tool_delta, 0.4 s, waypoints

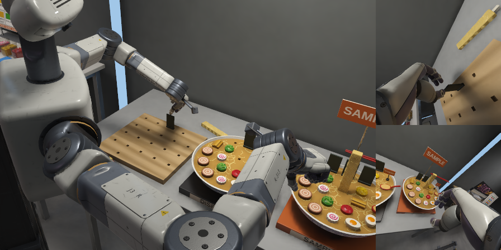R 308 577 614, 18 98 11, 85 -21 49, 35, tips 15 22 125, 24 72 125, 7 71 125, -10 40 66, -22 39 60. L -36 785 1271, -42 86 28, -54 1 -84, 16, tips 15 -32 124, 24 -62 125, 6 -62 126, -10 -40 66, -21 -39 60. Base. Camera 888, 2 56 83, 100 -3 0

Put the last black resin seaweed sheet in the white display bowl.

R500500500500500500501t500500500i500499500m500500500r500500500l500500500 L503501515500500500491t500492498i499504499m500504498r500500498l500500498 B500500500
